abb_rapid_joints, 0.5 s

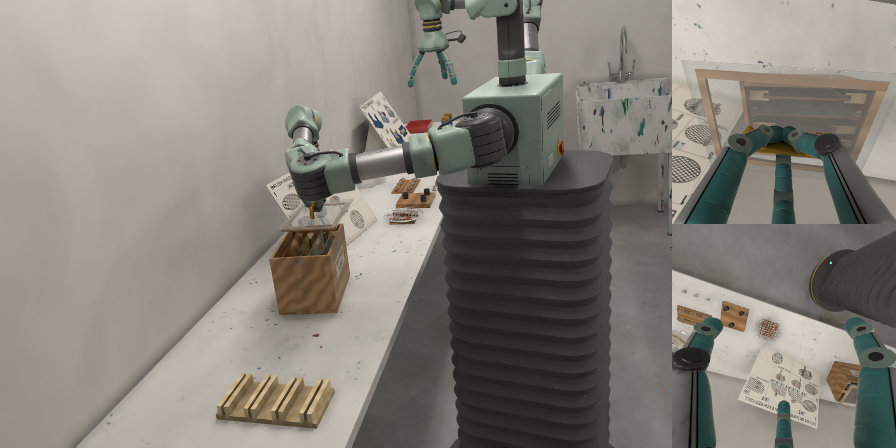R joints -8 127 24 97 -91 119 70, 371 -427 488, 0 0 -100, 0 100 0, 142, tips 0 -82 147, 71 41 147, -71 41 147. L joints 82 28 -70 93 -142 128 157, 534 122 250, 2 -6 -100, -76 65 -6, 0, tips 0 5 146, 5 -4 146, -6 -4 146. Torso joints 477. Base. Camera -354 1520 786, 48 -81 -34, -87 -47 -13
T_ROB_R: MoveAbsJ [-8.1,127.3,23.9,97.5,-91.5,118.5,70.3], vmax, fine, tool0;
T_ROB_R: g_MoveTo 142.1;
T_ROB_R: Set_thumb [0.0,-81.8,146.7];
T_ROB_R: Set_index [70.7,40.7,146.7];
T_ROB_R: Set_middle [-70.7,40.7,146.7];
T_ROB_L: MoveAbsJ [81.8,27.9,-70.3,93.0,-141.9,127.9,156.8], vmax, fine, tool0;
T_ROB_L: g_MoveTo 0.0;
T_ROB_L: Set_thumb [0.0,4.7,146.0];
T_ROB_L: Set_index [5.1,-4.2,145.7];
T_ROB_L: Set_middle [-5.6,-4.2,146.4];
Set_torso [477.0];
Set_base [0.0,0.0,0.0];

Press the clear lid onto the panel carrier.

T_ROB_R: MoveAbsJ [-8.1,127.3,23.9,97.4,-91.5,118.5,70.3], vmax, fine, tool0;
T_ROB_L: MoveAbsJ [80.5,32.9,-69.9,91.6,-141.3,125.6,153.7], vmax, fine, tool0;
T_ROB_L: g_MoveTo 26.3;
T_ROB_L: Set_thumb [0.0,-16.9,131.4];
T_ROB_L: Set_index [-19.6,11.0,124.9];
T_ROB_L: Set_middle [21.1,11.8,123.6];
